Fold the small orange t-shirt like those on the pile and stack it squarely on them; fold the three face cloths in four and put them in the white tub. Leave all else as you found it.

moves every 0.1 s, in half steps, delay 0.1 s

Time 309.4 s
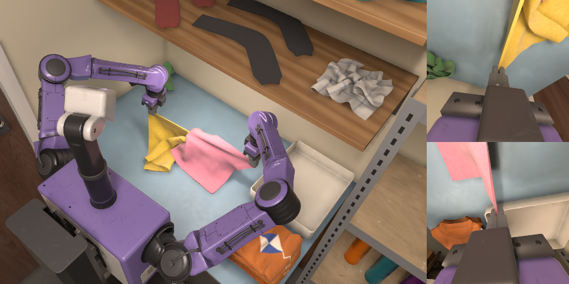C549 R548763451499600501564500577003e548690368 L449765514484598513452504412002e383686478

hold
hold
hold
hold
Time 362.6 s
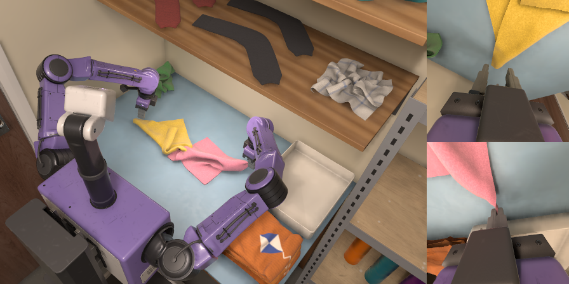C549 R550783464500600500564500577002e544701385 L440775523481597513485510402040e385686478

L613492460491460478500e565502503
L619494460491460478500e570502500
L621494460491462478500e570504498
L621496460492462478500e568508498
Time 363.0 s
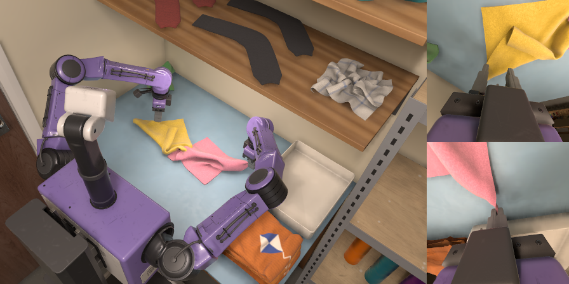C549 R550783464500600500564500577002e544701385 L458774517490599505507506400040e395686479

L616498461492462478500
L611502463493462483500
L604508465496462488500
L602516467498462493500
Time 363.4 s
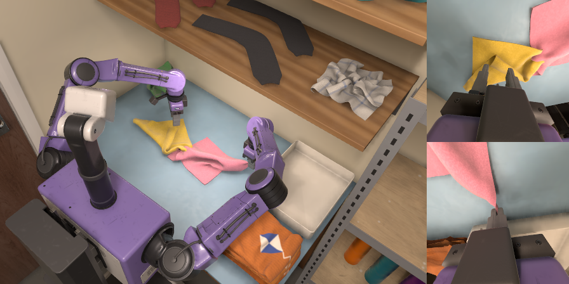C549 R550783464500600500564500577002e544701385 L476774511498600500528501404040e407687478

L600526466501462496500
L600538466501464498500
L600546466501464498500
L594550470501466498500e587552481
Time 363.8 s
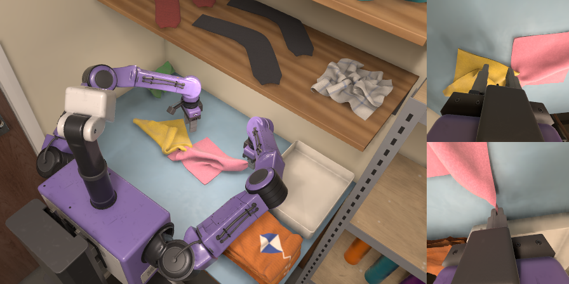C549 R550783464500600500564500577002e544701385 L492779506499600500547500412040e421691474

L585550472501468498500
L569544477501474498500
L552534484501480498500
L533522490
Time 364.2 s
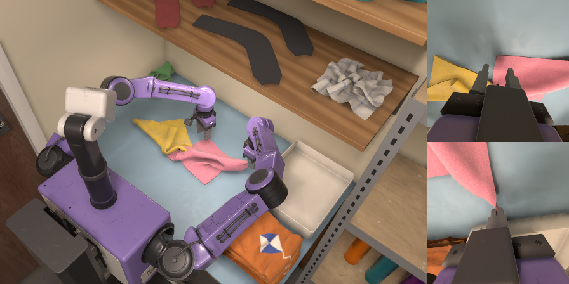C549 R550783464500600500564500577002e544701385 L504786502500600500560500420040e432699472

hold
hold
hold
hold
L501504498
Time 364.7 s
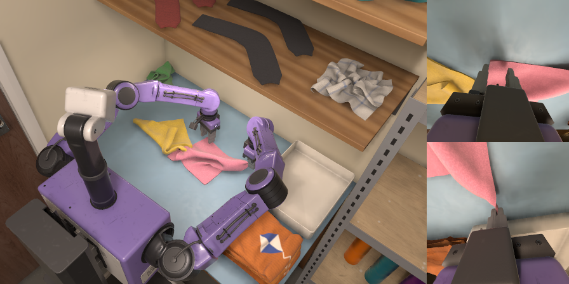C549 R550783464500600500564500577002e544701385 L506788502500600500562500421040e434701471

L501510496
L504518495
L504524493501498503500
L504524493
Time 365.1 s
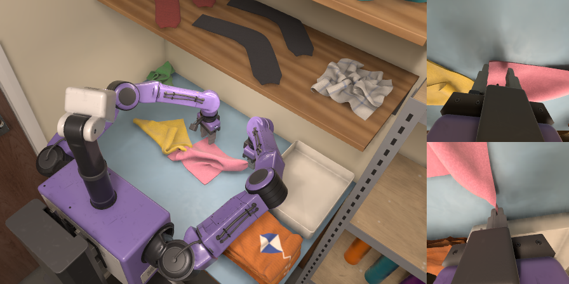C549 R550783464500600500564500577002e544701385 L506790501500600500562500421040e435702471

L504522493
L502514494500500500500
L501508498
hold
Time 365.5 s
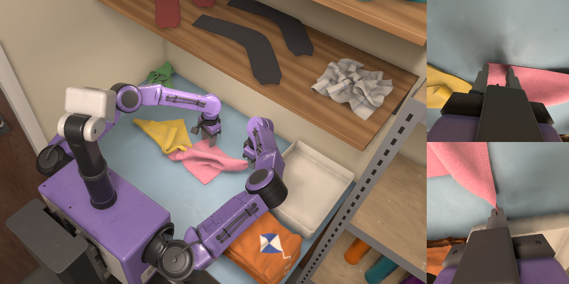C549 R550783464500600500564500577002e544701385 L507792500499600500562501422040e436703470

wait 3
L500502500
L500504500
L500506500
L500508500
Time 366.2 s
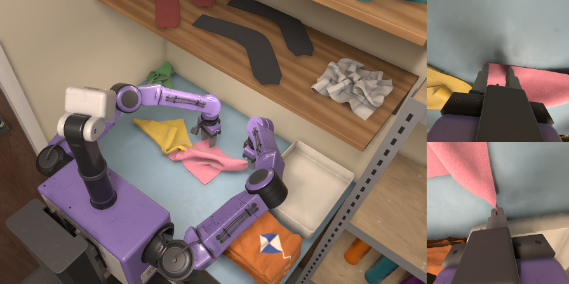C549 R550783464500600500564500577002e544701385 L507793500500600500562500422040e436704470

L500508500
L500508500
L500508500
hold
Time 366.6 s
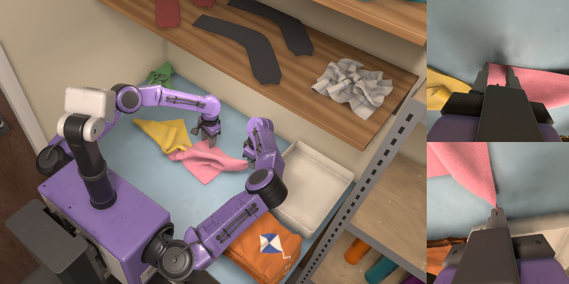C549 R550783463500600500564500577002e544701385 L507794500500600500562500422040e437704470

hold
L500506500
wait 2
L501506498500500500494
L501506496
L504506495500500500490
L504506493
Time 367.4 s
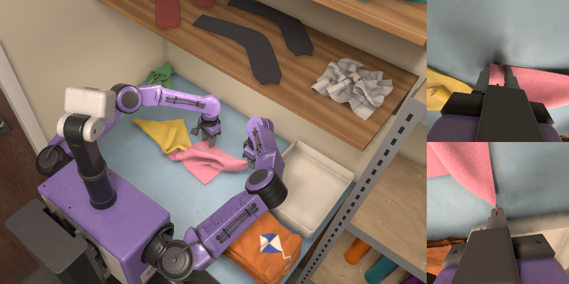C549 R550783463500600500564500577002e544701385 L507794500500600500562500422030e437704470

L504506493500500500494
L505508491
L505506491499500502495
L505506491
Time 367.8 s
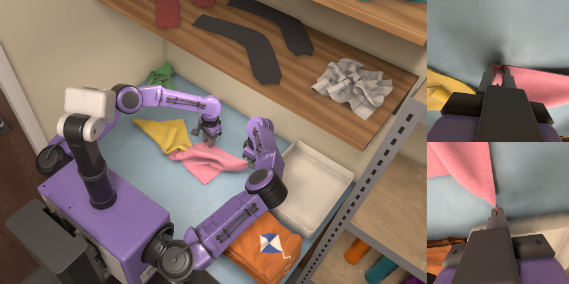C549 R550783463500600500564500577002e544701385 L508794499500600501562501422019e437704470

L505508491499500502495
L507506492
L505506491500500500496
L505508491
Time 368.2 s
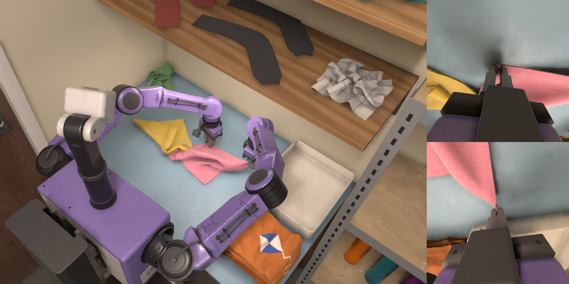C549 R550783463500600500564500577002e544701385 L508794498499600501562501422011e438704469

L505506491500500500496
L507506492
hold
L504508495
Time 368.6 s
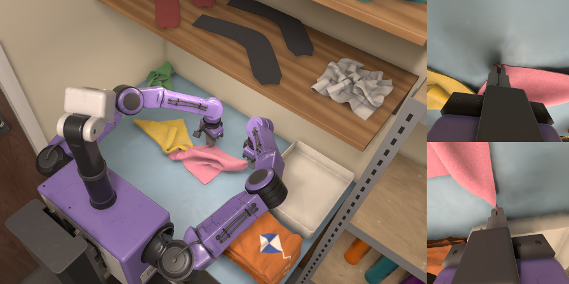C549 R550783463500600500564500577002e544701385 L509794497499600501562501422006e439704469

hold
L501506496
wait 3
L501508498
L501508498498500499490
L501506498
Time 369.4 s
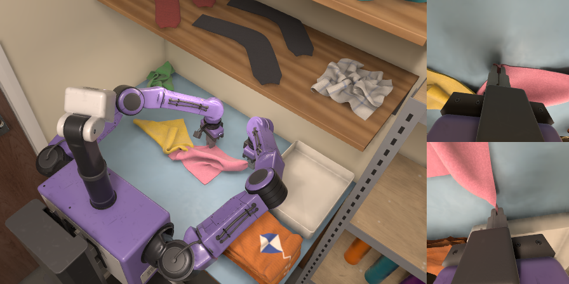C549 R550783463500600500564500577002e544701385 L509794497499600501562501422006e439704468

hold
hold
L501508498
hold
L501506498
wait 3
R500498500503500499500 L501498498500500500500
R501496498 L499488497503500499500
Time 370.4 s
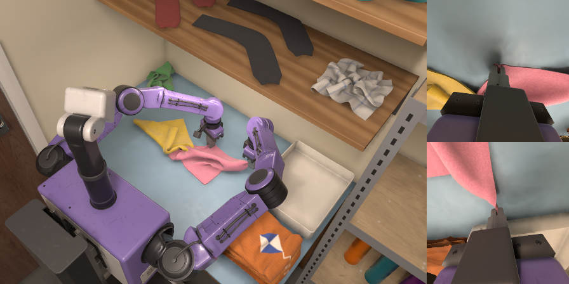C549 R550783464500600500564500577002e544701384 L509794497500600500562501422004e438704469

R499488497506500496500 L494468498504498495500
R496480494506500494500 L491446497506498494500
R491468491509500491500 L486424497509496491500
R487456487512500489500 L483412494510496489500
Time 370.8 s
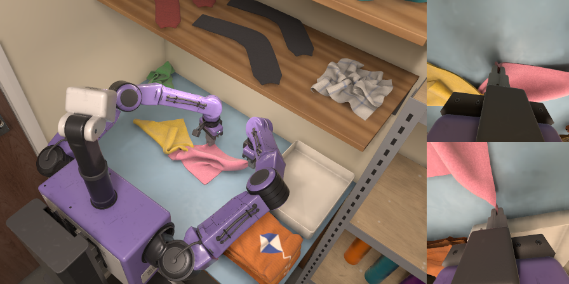C549 R549781463503600503564496577002e545698382 L508787497503600504563501423004e435697468

R485446482515500488500e505454453 L476406490513494487500
R480438478517498487500 L473404487513492485500
R475426475517498487500 L466404482515490486500
R470418471517500487500 L461406478516490484500e432412464
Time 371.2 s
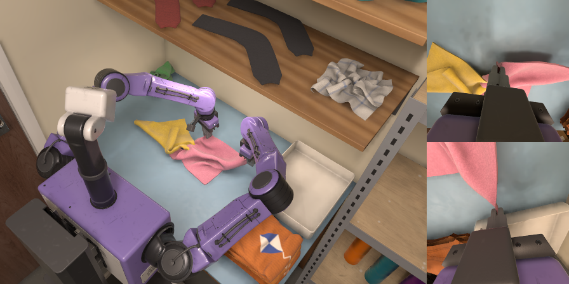C549 R547772460510599512563485576002e545690374 L505772495510599511566502425004e427682464

R467410468518500485500 L458408475516490484500
R465406465518500485500 L458408473516492484500
R467402466516500484500e481446430 L461408470516492484500
R470402465515500486500 L464408469516492484500
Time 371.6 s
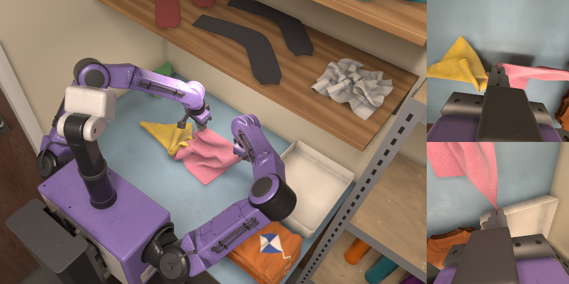C549 R542757455518596522561472574002e543680363 L498758491518596521570502429004e416669457

R471404467518500485500 L468408470516492484500
R472406470518500485500 L472408472516492484500
R474406470518500485500 L472408472516492484500
R476406471518500485500e477470437 L474408470516492484500e436462440
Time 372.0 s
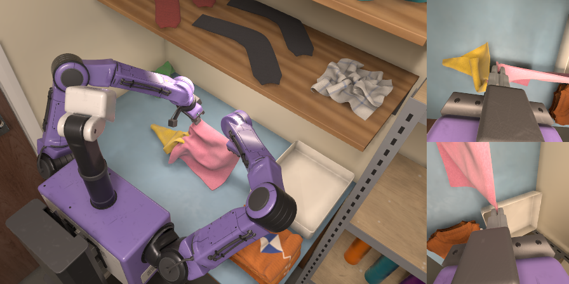C549 R537742450525592531558460571002e539673353 L494743486526592530573502432004e406660446

R476406471518500485500e483480437 L476408471516494484500e430472456
R477406473518500485500e496494444 L478410472516494484500e427480471
R479412474516500484500e505504453 L479416476514494484500e425492496
R482420479515500486500e511510461 L482426479513494485500e429502516
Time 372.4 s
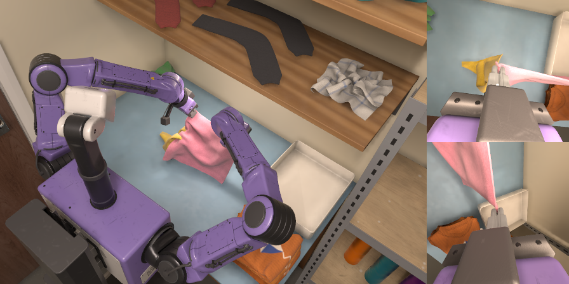C549 R534727445532586539555449566002e538671343 L490729482533586539575501434004e395657440

R486438485512500489500e511512474 L486442485510496489500e444508523
R491456491e510510484 L491458491507496492500e461508521
R496474494e507506492 L495476496504498495500
Re503504497
